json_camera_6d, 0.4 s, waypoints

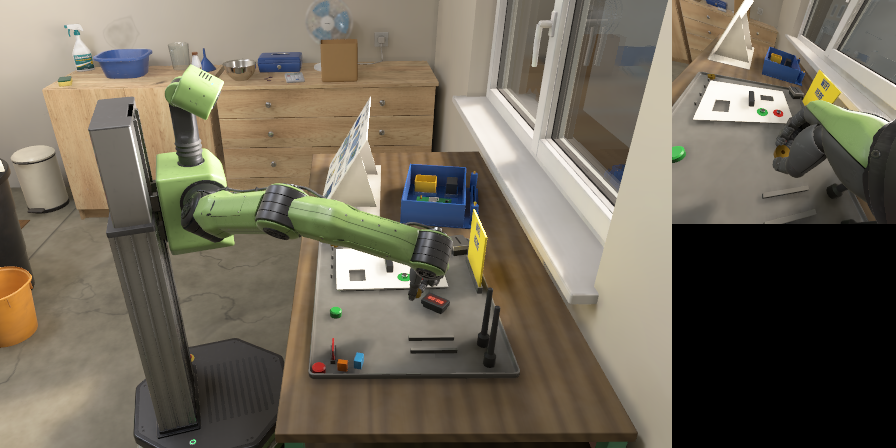R 173 144 1178, -18 76 62, 47 -49 73, 17, tips 15 30 124, 24 61 125, 6 63 125, -10 43 56. Base. Camera 825, -2 -87 -49
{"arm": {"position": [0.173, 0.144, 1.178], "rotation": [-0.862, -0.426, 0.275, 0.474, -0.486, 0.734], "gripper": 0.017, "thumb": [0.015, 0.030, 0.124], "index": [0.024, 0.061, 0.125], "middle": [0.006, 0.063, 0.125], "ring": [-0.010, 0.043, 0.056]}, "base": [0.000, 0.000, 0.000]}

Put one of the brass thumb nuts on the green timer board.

{"arm": {"position": [0.174, 0.143, 1.179], "rotation": [-0.862, -0.425, 0.277, 0.475, -0.484, 0.735], "gripper": 0.002, "thumb": [0.017, 0.047, 0.119], "index": [0.023, 0.054, 0.123], "middle": [0.006, 0.053, 0.122], "ring": [-0.010, 0.043, 0.056]}, "base": [0.000, 0.000, 0.200]}
